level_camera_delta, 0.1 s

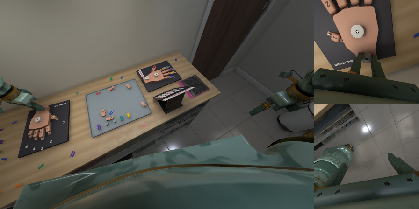R 477 416 206, 0 100 0, 98 0 21, 110. L -636 500 260, -1 100 -1, -99 -1 15, 25. Base. Camera 548, 0 87 49, 100 0 0

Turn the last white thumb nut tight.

R500500500 L500500501500561499475 B500500500
